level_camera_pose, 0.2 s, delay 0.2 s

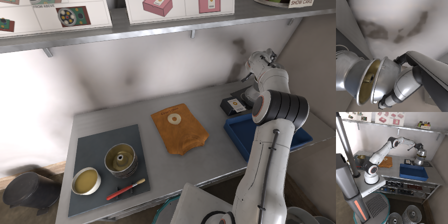R 653 497 765, 88 48 4, -2 -5 100, 135, tips 22 -12 176, 34 148 177, 9 141 178, -14 61 80, -31 60 72. Base. Head 26 50. Camera 1646, 0 77 64, 100 0 0
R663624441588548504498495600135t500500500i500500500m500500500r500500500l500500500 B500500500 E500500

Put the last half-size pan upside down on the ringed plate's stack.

R667625440589546503499495600120t500535504i498478505m500482500l501500500
